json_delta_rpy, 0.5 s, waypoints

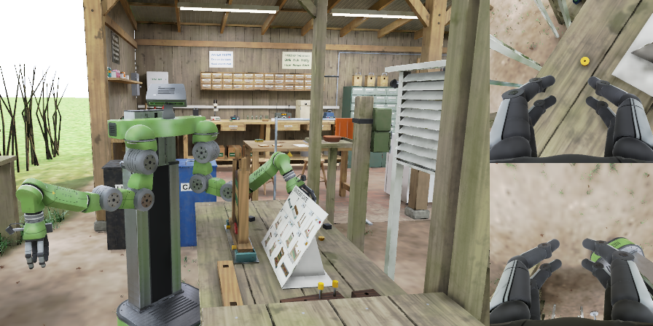R 140 -676 773, 1 1 -100, -85 53 -1, 34, tips 19 -25 147, 18 25 147, -18 24 146, -18 -25 147. L 590 366 837, 56 12 -82, -14 -96 -23, 50, tips 18 33 147, 18 -33 146, -18 -33 146, -18 33 146. Base. Camera 1528 -1188 1364, -64 75 -18, 76 65 1

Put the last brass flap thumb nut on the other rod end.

{"right": {"position": {"x": 0.1, "y": -0.2, "z": -7.8}, "index": {"index_x": 0.0, "index_y": 0.5, "index_z": -0.2}, "middle": {"middle_x": 0.0, "middle_y": 0.3, "middle_z": 0.0}, "ring": {"ring_x": 0.0, "ring_y": 0.5, "ring_z": 0.0}}, "left": {"position": {"x": 69.3, "y": -11.9, "z": -48.9}, "rotation": {"roll": -7.8, "pitch": 28.3, "yaw": 5.5}, "thumb": {"thumb_x": 0.0, "thumb_y": -0.2, "thumb_z": -0.7}, "index": {"index_x": 0.0, "index_y": -0.2, "index_z": 0.0}, "middle": {"middle_x": 0.0, "middle_y": -0.2, "middle_z": 0.0}, "ring": {"ring_x": 0.0, "ring_y": 0.2, "ring_z": 0.0}}, "base": {"forward": -0.2, "left": -0.1, "turn_left": 0.0}}
